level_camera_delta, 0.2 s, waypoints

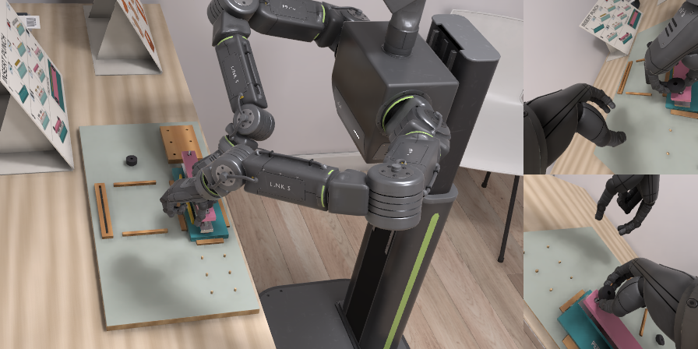R 31 1088 1254, 0 100 0, -86 0 -50, 20, tips 12 23 104, 20 56 105, 5 56 105, -9 35 47, -18 35 43. L -13 1035 1142, 0 100 0, 91 0 -42, 42, tips 12 -12 104, 20 -67 105, 5 -67 105, -9 -34 55, -18 -32 50. Base. Camera 1208, 8 62 78, 99 -14 0

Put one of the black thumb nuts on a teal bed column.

R501505499500500500486t502517495i499490497m500493497r500500500l501498501 L500500500500499500499t500500500i500501500m500501500r500500500l500500500 B500500500
